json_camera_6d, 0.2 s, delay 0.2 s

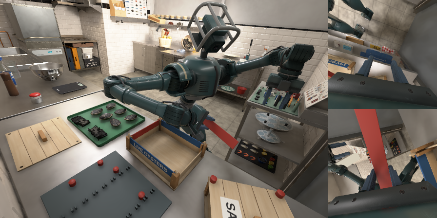R 194 61 634, 77 20 61, -46 84 30, 35. L 471 -22 636, -8 86 51, 83 34 -45, 51. Base. Camera 543, 8 -86 -51
{"right": {"position": [0.194, 0.061, 0.634], "rotation": [0.452, 0.509, -0.733, -0.456, 0.838, 0.300], "gripper": 0.035}, "left": {"position": [0.471, -0.022, 0.636], "rotation": [0.556, -0.389, 0.734, 0.827, 0.342, -0.446], "gripper": 0.051}, "base": [0.000, 0.000, 0.000]}

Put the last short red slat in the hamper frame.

{"right": {"position": [0.279, 0.041, 0.666], "rotation": [0.590, 0.462, -0.662, -0.213, 0.880, 0.425], "gripper": 0.000}, "left": {"position": [0.462, -0.022, 0.633], "rotation": [0.038, -0.510, 0.860, 0.996, 0.088, 0.008], "gripper": 0.038}, "base": [0.000, 0.000, 0.000]}
